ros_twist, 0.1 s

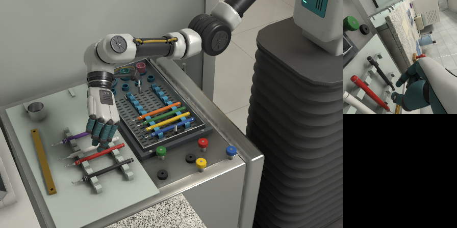R 700 -44 77, 50 14 -85, 1 99 17, 4, tips 15 33 125, 16 61 126, 6 44 74, -10 40 66, -22 39 60. Base. Camera 946 756 901, -37 -65 -67, -86 51 -1

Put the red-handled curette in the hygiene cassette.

twist: {linear: {x: -0.003, y: -0.001, z: 0.002}, angular: {x: 0.00, y: 0.00, z: 0.00}}
gripper: {position: 0.005}
thumb: {thumb_x: 0.000, thumb_y: 0.000, thumb_z: 0.000}
index: {index_x: 0.000, index_y: 0.000, index_z: 0.000}
middle: {middle_x: 0.000, middle_y: 0.000, middle_z: 0.000}
ring: {ring_x: 0.000, ring_y: 0.000, ring_z: 0.000}
little: {little_x: 0.000, little_y: 0.000, little_z: 0.000}
cmd_vel: {linear: {x: -0.001, y: 0.003}, angular: {z: -0.06}}
